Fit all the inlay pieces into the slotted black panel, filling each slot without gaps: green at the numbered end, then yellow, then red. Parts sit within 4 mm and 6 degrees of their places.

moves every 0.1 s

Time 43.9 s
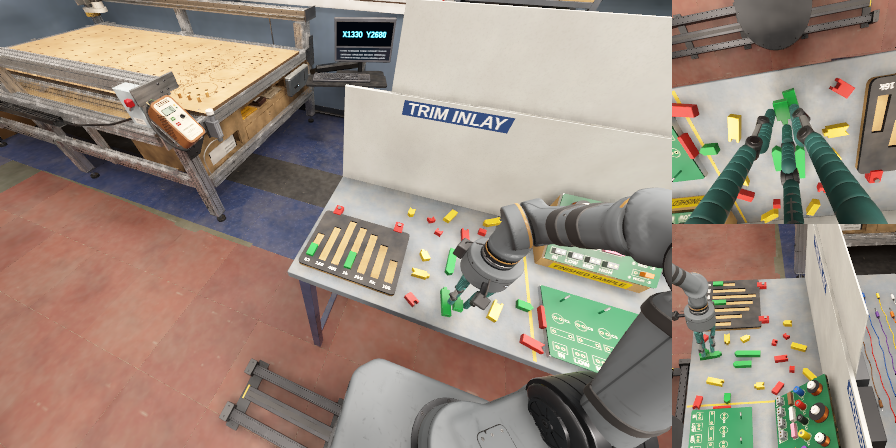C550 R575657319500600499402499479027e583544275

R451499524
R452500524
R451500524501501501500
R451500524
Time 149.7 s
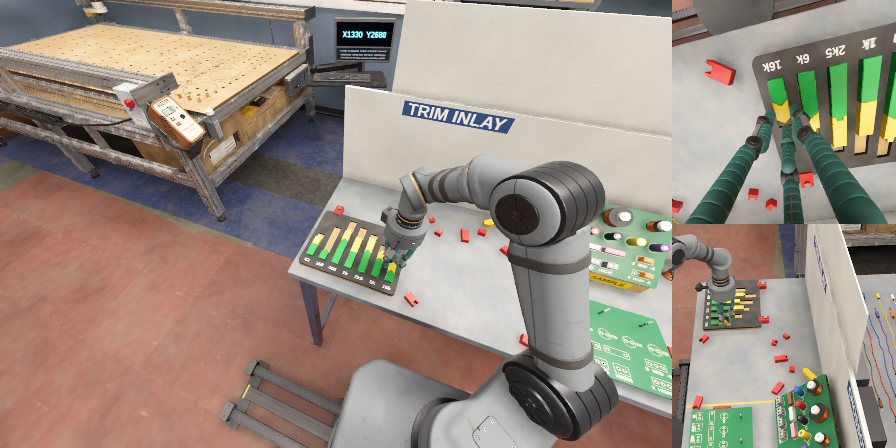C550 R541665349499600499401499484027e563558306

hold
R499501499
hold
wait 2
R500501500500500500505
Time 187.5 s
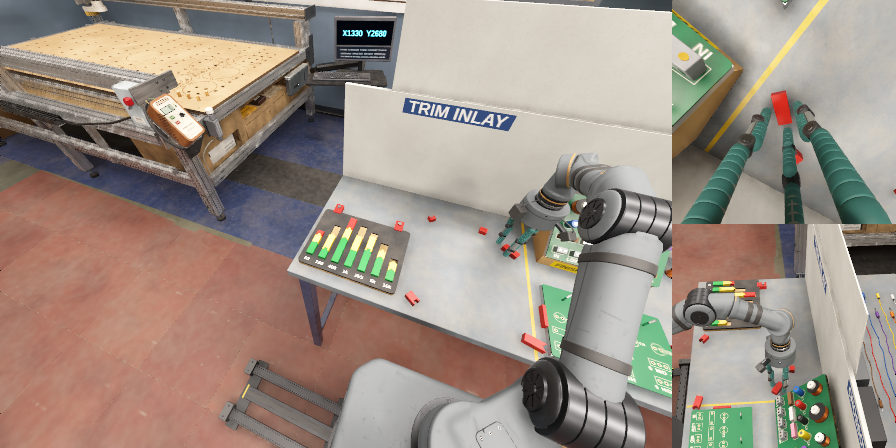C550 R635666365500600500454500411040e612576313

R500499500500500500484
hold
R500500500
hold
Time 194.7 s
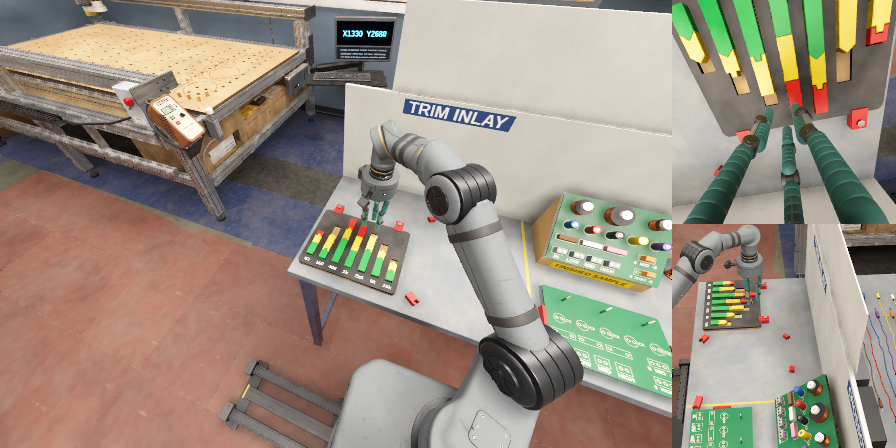C550 R530657384499600500401499485035e552576330

R550500501500502500500
R554500500500502500500
R554500500500502500500
R554500501500503500500
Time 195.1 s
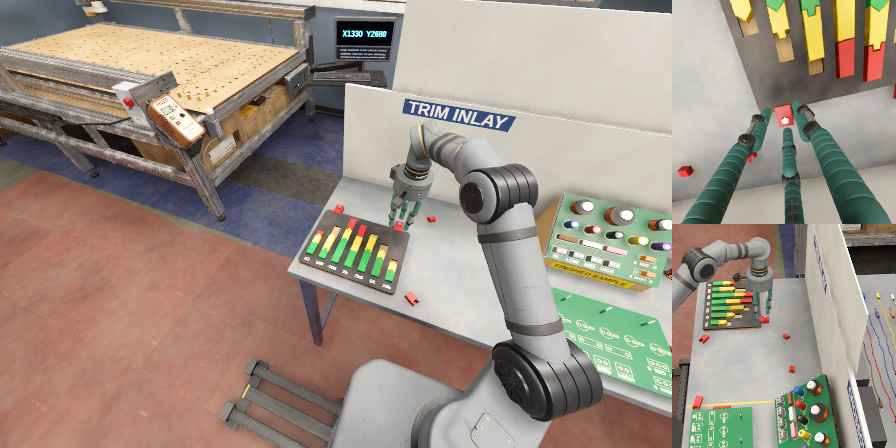C550 R553657384499600500401499488040e566574328

R554500501500503500500
R554500501500502499500
R554500500500502499500e528504498
R553500500500503500500
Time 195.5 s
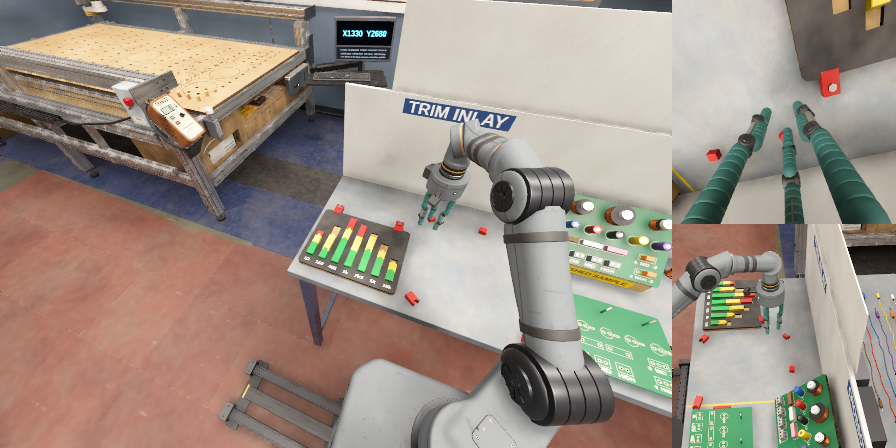C550 R577657384499600500400499491040e579573326

R554500501500503500500
R554500501500502499500
R554500501500502499500
R553500501500502500500
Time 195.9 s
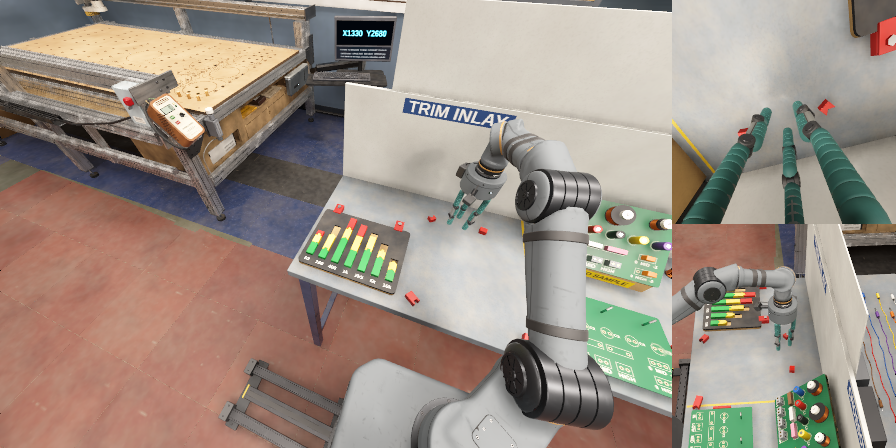C550 R601657385499600500400499495040e591575327

R552501501500502500500
R547502501500502499500
R540504500500502499500
R528506501
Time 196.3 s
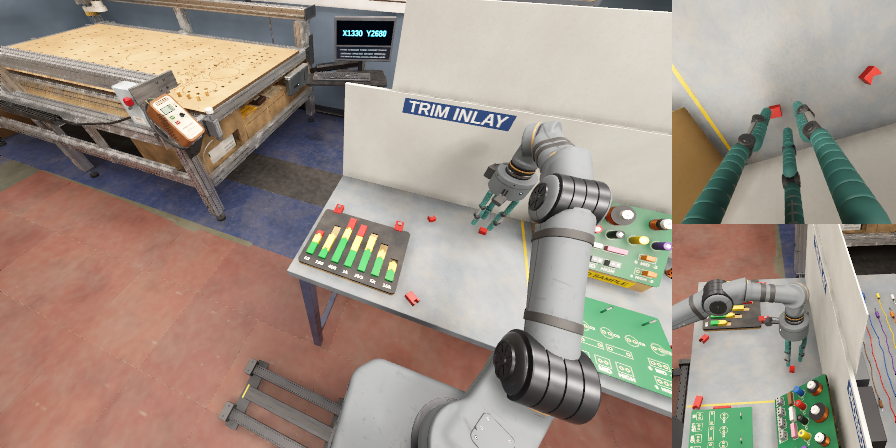C550 R621658385498600500400498498040e601581329

R518506501501501499500
R509505501
hold
hold
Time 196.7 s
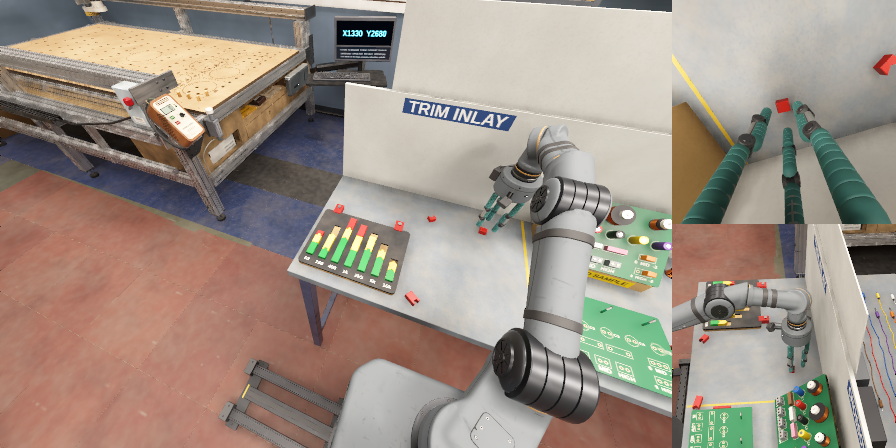C550 R624660385499600500400499498040e604583330

R500500500
hold
hold
R500502500
R500504500
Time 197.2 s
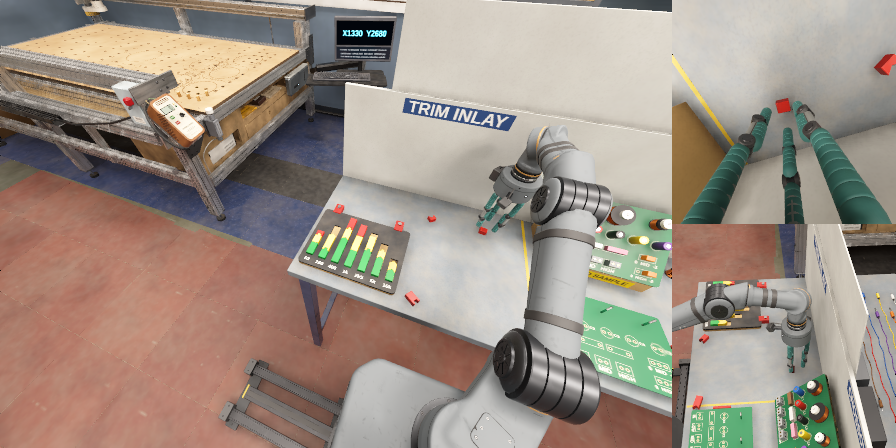C550 R624660385499600500400499498040e604583330

R500507500500501500500
R499510500
R499511501
R500509501
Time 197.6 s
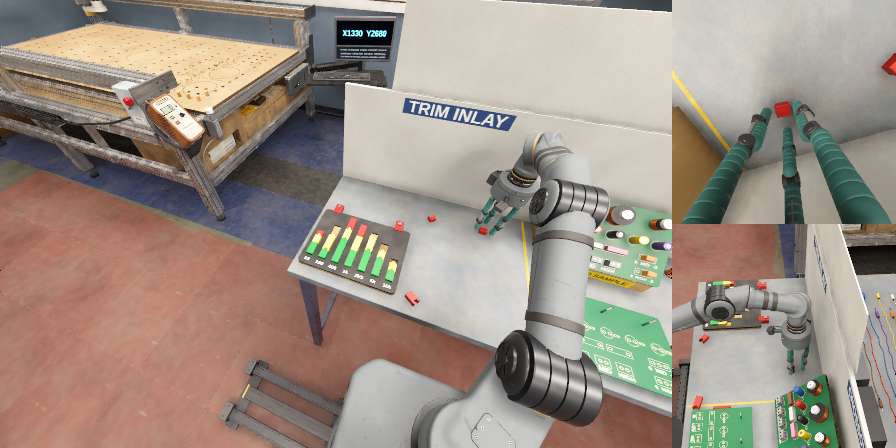C550 R624665385499600500400499499040e604584330

R500506500
Re502505500
R500501500
hold
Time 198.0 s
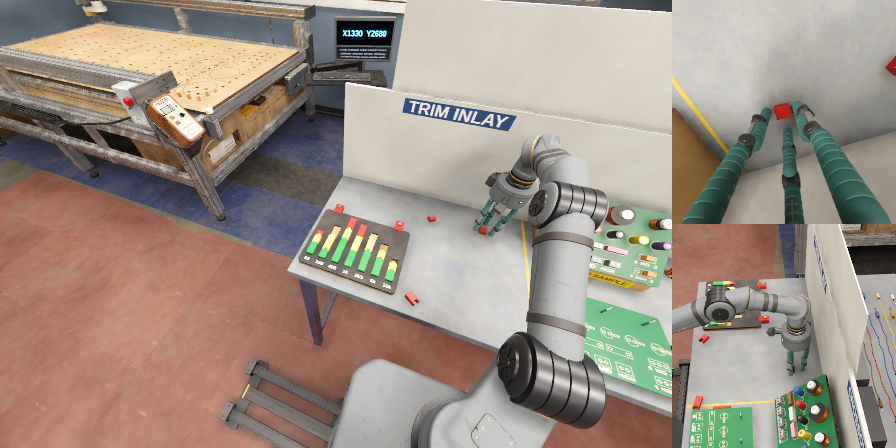C550 R624666385499600500400499499040e604585330

hold
R500500500500500500484
hold
hold
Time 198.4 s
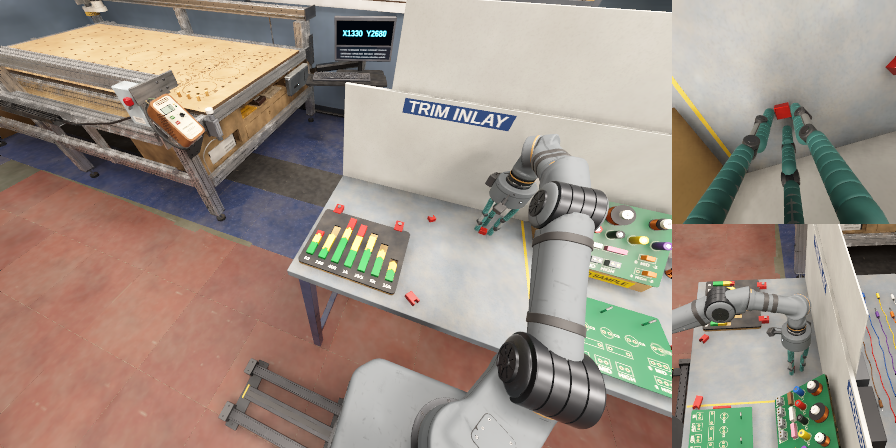C550 R624666385499600500400499499028e604586330

hold
R500499500
R500497500
R500493500
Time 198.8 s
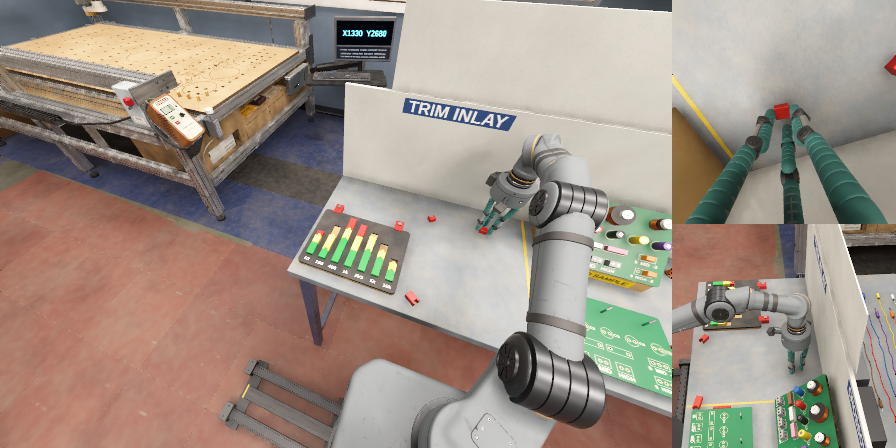C550 R624665385499600500400499499027e604585330

R500488500
R500484500
R500487500
R500492500
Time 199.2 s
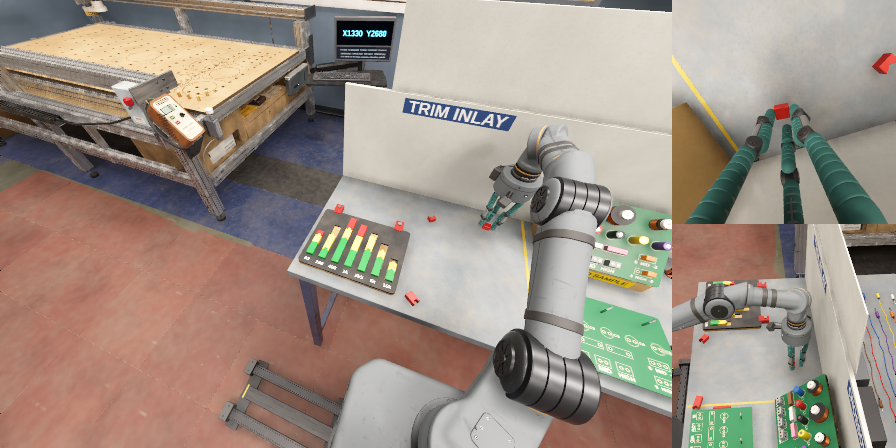C550 R624659385499600501400499499027e604583330

hold
hold
hold
R496498499
R490495499
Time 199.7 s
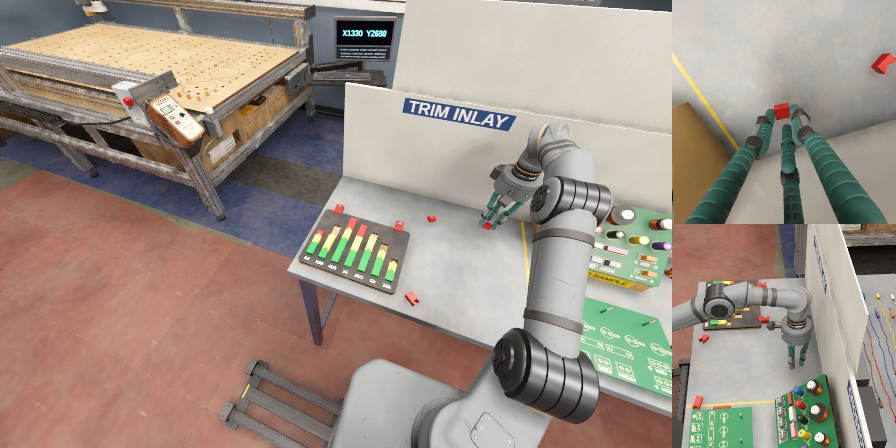C550 R623659385499600500400499499027e603582329

R477492498500499500500
R464492498499498500500
R454494497499498500500e478487492
R449497497500498500500e477489491
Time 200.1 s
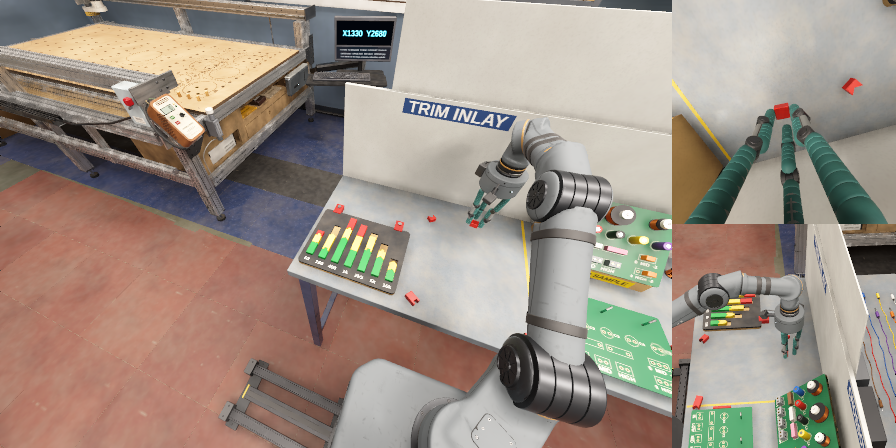C550 R609655384499600500400499497027e596576327

R448499496500498500500
R448500496500498501500
R448500497500497501500
R448500496
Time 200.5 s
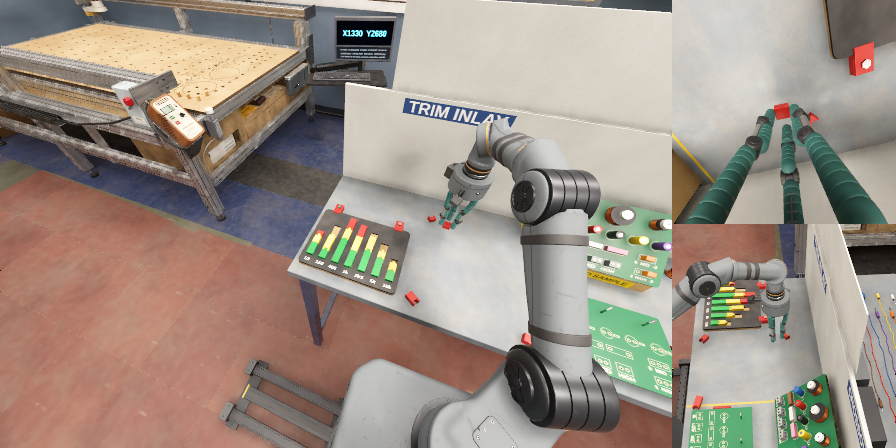C550 R586655383500600500400500494027e585572324

R448499496499498500500
R448500497499497500500
R448500497500497501500
R448500496500498501500
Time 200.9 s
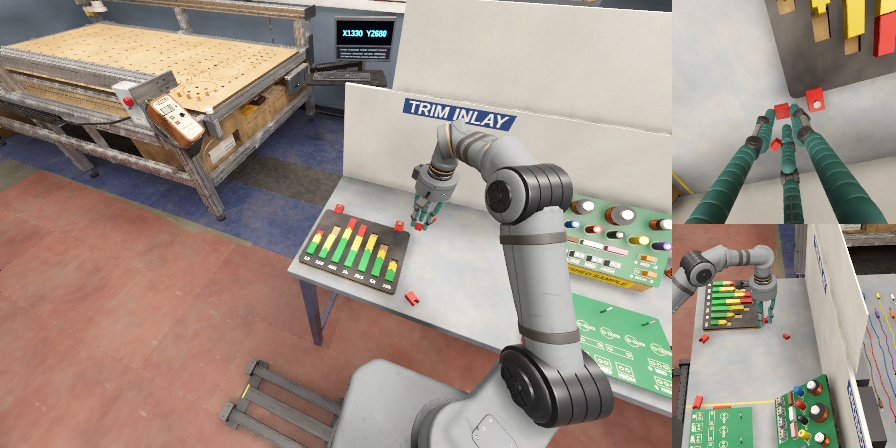C550 R563655381500600500401500490027e573570323

R448500496500498501500e474504501
R449500497500498500500
R454500497499498500500
R458500498500498501500
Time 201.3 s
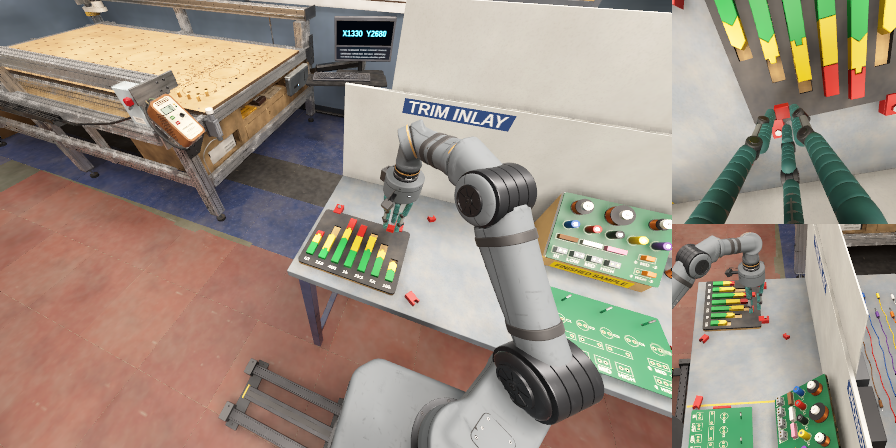C550 R541655379500600499401500487027e560571325

R470503498
R480504498500499500500
R490505500
R496506501
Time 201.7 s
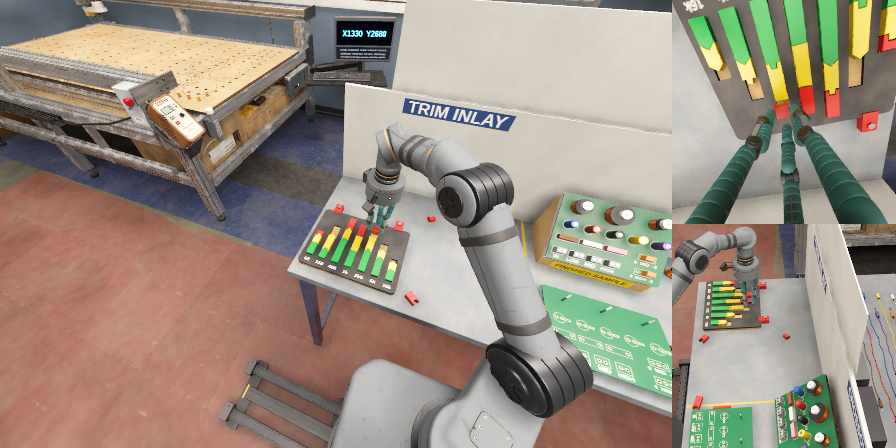C550 R531657379500600499401500486027e555572326

R500505500
hold
hold
hold
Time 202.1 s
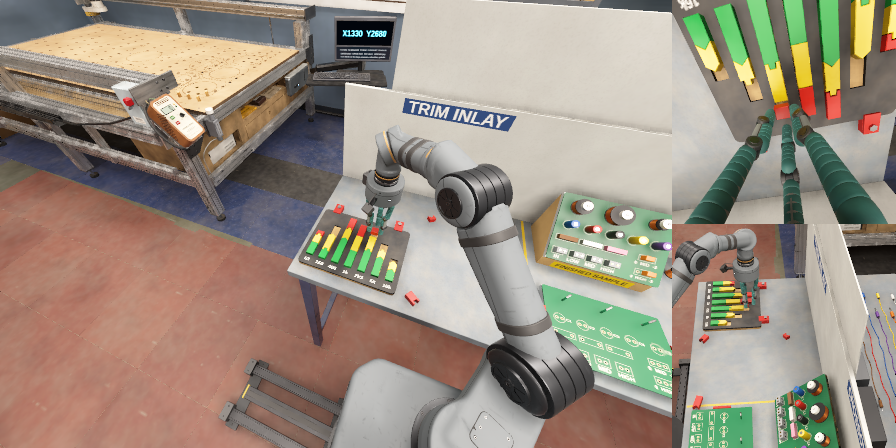C550 R531658379499600500401499486027e555573326

R500501500500499501500
R500502500
R500503500
R500505500
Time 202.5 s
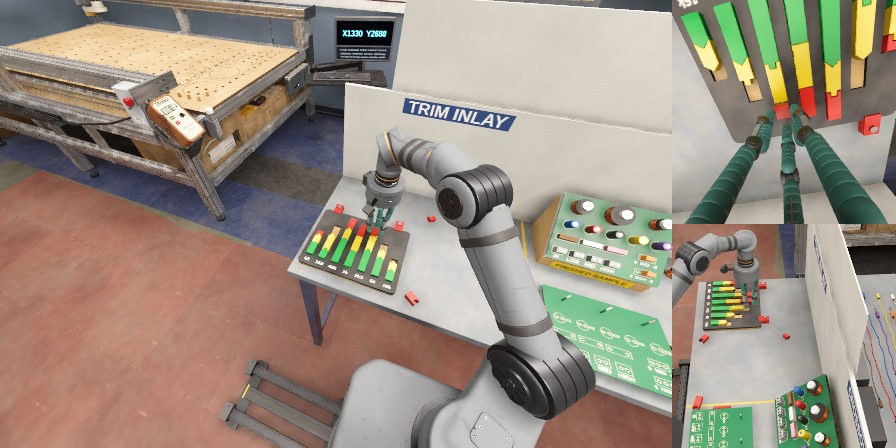C550 R531659379499600500401499485027e555573326

R500508500
R500509500
R500508500
R500507500
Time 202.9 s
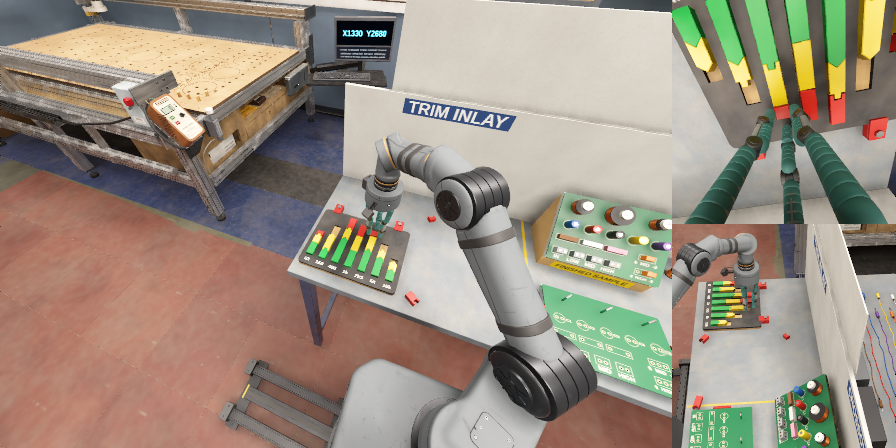C550 R530663379499600500401499485027e555575326

R500505500
hold
hold
hold
R500500500500500500505
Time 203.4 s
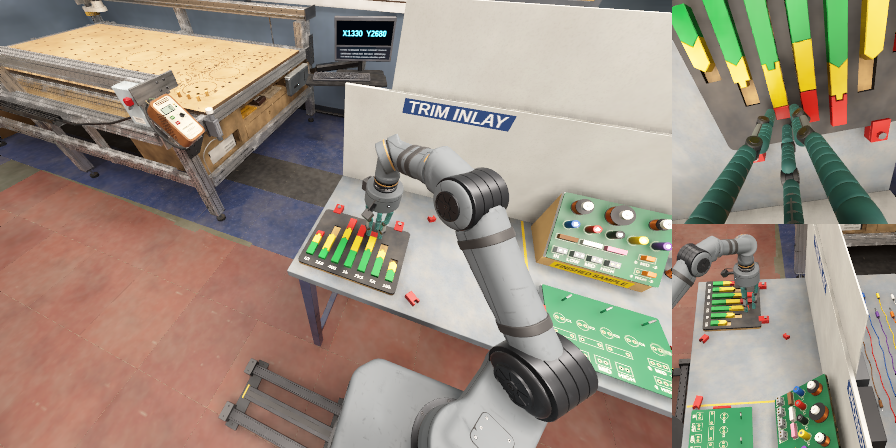C550 R530664379499600500401499485027e555575326

hold
hold
hold
hold
hold
